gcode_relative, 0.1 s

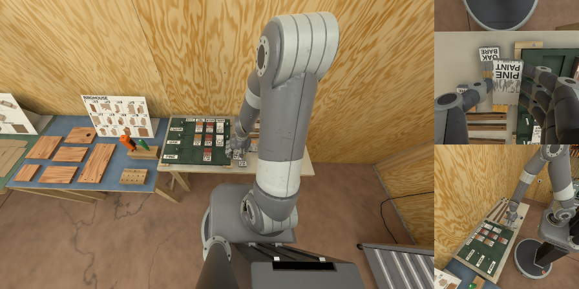R 406 39 98, 0 -1 -100, 8 100 -1, 45, tips 0 -35 175, 30 33 178, 0 33 178, -30 33 178. Base. Camera 7 159 879, 50 1 -87, 1 -100 0

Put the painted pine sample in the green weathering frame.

G91 G1 X1.9 Y23.3 Z0.1 A0.2 B0.0 C0.5 S29.5
